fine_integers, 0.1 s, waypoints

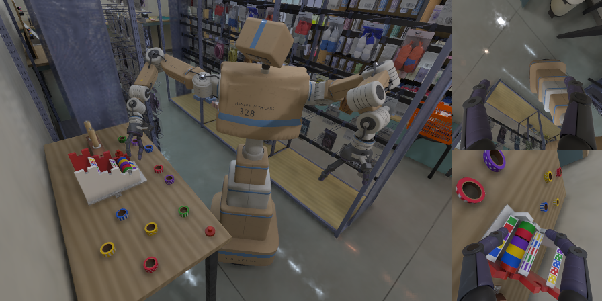R 283 -557 116, 74 14 -66, 67 -14 73, 65, tips 0 -41 147, 0 41 147. L 453 280 235, 0 0 -100, 0 -100 0, 126, tips 0 75 146, 0 -74 147. Base. Camera 1060 -108 772, -80 -4 -60, -8 100 5
28335,-55733,11560,18488,17094,9751,6483,0,-4086,14660,0,4057,14685,45309,28001,23467,-31401,4,27,12610,0,7455,14602,0,-7404,14656,0,0,0

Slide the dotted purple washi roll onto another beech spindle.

28506,-55035,11466,16841,18478,8862,6490,0,-4156,14647,0,4116,14649,45341,27958,23477,-31410,5,13,12610,0,7455,14602,0,-7404,14656,-40,-22,-8
